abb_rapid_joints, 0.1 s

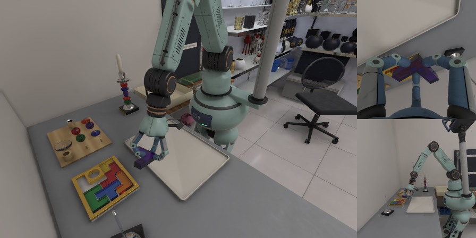R joints -14 25 117 -5 13 -17, 496 129 107, 33 8 -94, 76 57 31, 31, tips 0 -23 132, 20 10 132, -22 12 133. Torso joints 310. Base. Camera 696 496 542, -55 -61 -57, -74 68 -2
MoveAbsJ [-14.3,24.9,117.1,-5.2,13.4,-17.1], vmax, fine, tool0;
g_MoveTo 30.6;
Set_thumb [0.0,-22.5,132.0];
Set_index [20.1,10.5,132.2];
Set_middle [-21.7,11.7,133.2];
Set_torso [309.7];
Set_base [0.0,0.0,0.0];

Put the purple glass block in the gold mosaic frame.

MoveAbsJ [-12.0,27.6,111.7,-2.8,15.1,-3.4], vmax, fine, tool0;
g_MoveTo 15.6;
Set_thumb [0.0,-8.6,122.9];
Set_index [-0.9,0.5,117.3];
Set_middle [1.3,-0.3,115.2];
